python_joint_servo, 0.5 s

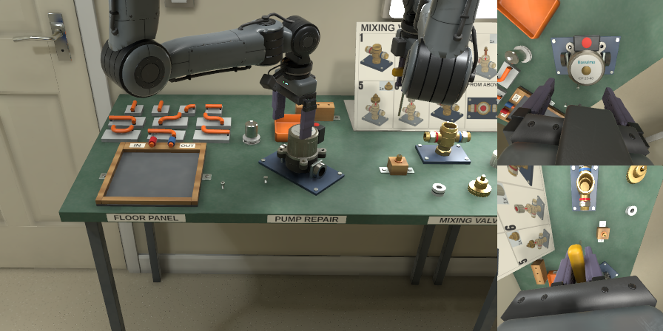R joints -17 -8 14 117 -21 -99 -95, 321 -281 198, 0 0 -100, -99 -17 0, 21. L joints -8 11 -51 104 -13 -92 8, 225 -3 143, 1 2 -100, -84 -55 -2, 94. Torso joints 691. Base. Camera -767 89 701, 83 1 -56, 1 -100 0
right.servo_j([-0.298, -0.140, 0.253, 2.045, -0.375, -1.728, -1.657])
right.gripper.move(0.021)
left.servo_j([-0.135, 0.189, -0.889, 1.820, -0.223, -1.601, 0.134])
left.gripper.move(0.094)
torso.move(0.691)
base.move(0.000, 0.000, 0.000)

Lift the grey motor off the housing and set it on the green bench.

right.servo_j([-0.297, -0.142, 0.254, 2.045, -0.375, -1.729, -1.659])
right.gripper.move(0.015)
left.servo_j([-0.096, 0.112, -0.908, 1.743, -0.132, -1.594, 0.256])
